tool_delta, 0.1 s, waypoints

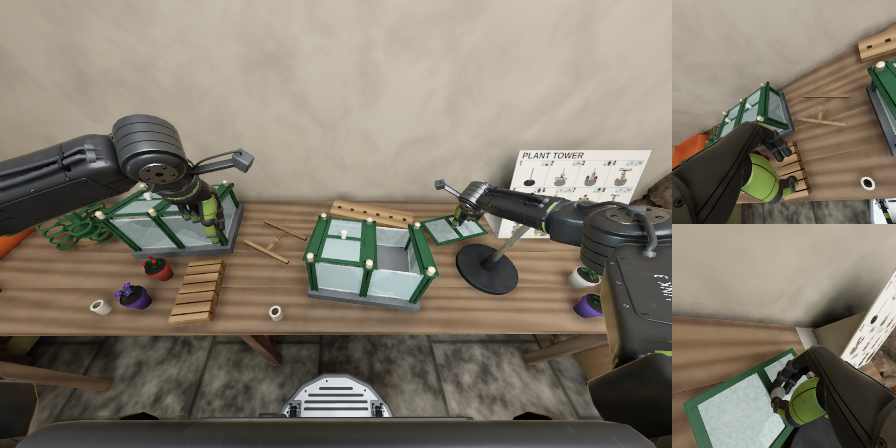R 426 594 523, -1 100 -1, 70 2 71, 9, tips 15 29 124, 24 54 125, 5 54 125, -9 40 58, -21 40 53. L -253 365 297, -2 96 -27, 34 -25 -91, 28, tips 15 -25 124, 24 -68 125, 6 -68 125, -10 -40 66, -21 -39 59. Base. Head 0 49. Camera 648, 0 75 66, 100 0 0

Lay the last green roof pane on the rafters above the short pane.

R504487409507499472491t501516495i498492497m500493497r499503498l500501498 L499500501500500500501t500500500i500500500m500499500r500500499l500500500 B500499500 E501500
